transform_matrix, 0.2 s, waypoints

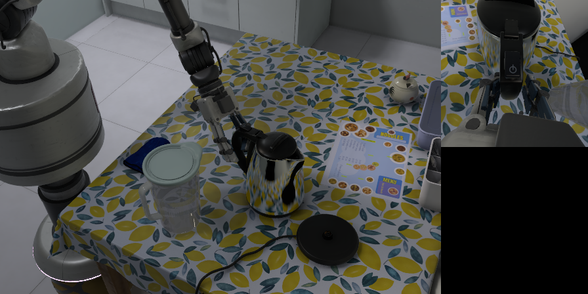R 387 -436 121, 5 -58 -81, -100 -8 0, 46. Camera -107 -1174 949, 38 63 -68, 83 -56 -6
matrix: 0.064 -0.997 0.048 0.387 -0.808 -0.080 -0.584 -0.436 0.586 -0.001 -0.810 0.121; gripper: 0.046

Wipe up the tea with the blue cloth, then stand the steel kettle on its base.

matrix: 0.065 -0.997 0.047 0.387 -0.811 -0.080 -0.580 -0.436 0.582 -0.001 -0.813 0.121; gripper: 0.044
